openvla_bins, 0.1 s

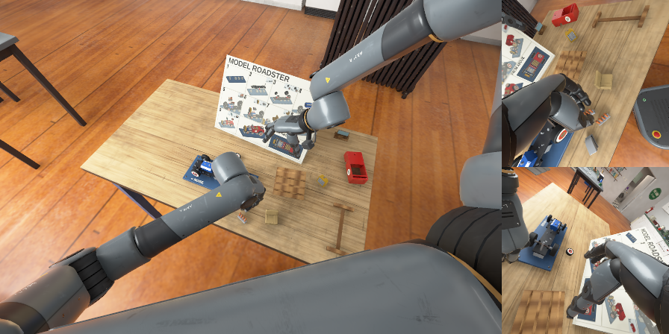R 101 -70 706, 1 54 84, -79 -51 34, 96, tips 17 -13 122, 29 106 123, 6 107 125, -18 107 121. L -11 123 703, -25 70 67, -76 29 -58, 18, tips 16 -30 124, 25 -64 125, 6 -64 125, -13 -41 67. Base. Head -13 58. Camera 735, 0 -54 -84

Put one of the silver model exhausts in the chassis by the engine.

128 128 128 128 128 128 255 128 128 128 128 128 128 128 128 128 128 128 128 129 125 134 128 130 132 16 128 122 126 128 131 127 128 131 127 128 128 127 128 128 128 128 128
